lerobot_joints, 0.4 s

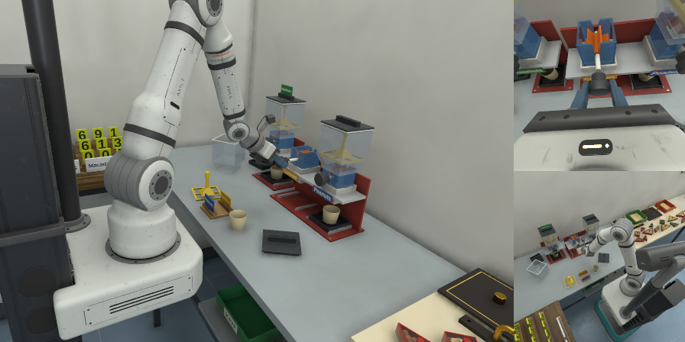R joints -29 22 133 47 -32 -23, 565 181 174, 79 0 -62, -1 -100 0, 38. Torso joints 454. Base. Camera -104 -694 585, 51 77 -38, 85 -52 7
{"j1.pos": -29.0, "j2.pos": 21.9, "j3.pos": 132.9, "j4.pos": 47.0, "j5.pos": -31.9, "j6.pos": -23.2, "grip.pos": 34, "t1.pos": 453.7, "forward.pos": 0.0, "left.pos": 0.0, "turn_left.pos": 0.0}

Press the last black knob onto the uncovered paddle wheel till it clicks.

{"j1.pos": -28.5, "j2.pos": 22.1, "j3.pos": 132.2, "j4.pos": 46.9, "j5.pos": -31.4, "j6.pos": -23.5, "grip.pos": 0, "t1.pos": 453.7, "forward.pos": 0.2, "left.pos": 0.1, "turn_left.pos": 0.0}
